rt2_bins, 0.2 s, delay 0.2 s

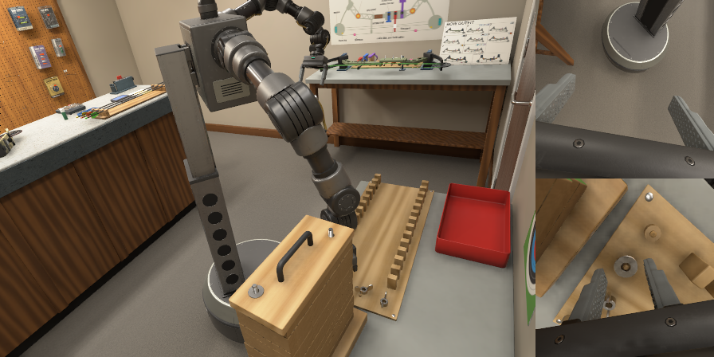R 151 -668 38, -5 -2 -100, -1 100 -2, 44. L 501 216 345, -44 -30 -85, -57 82 0, 110. Base. Camera -152 -1273 785, 20 84 -50, 94 -31 -14

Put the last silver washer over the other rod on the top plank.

0 128 129 128 128 128 128 152 128 128 128 128 128 128 0 128 128 128
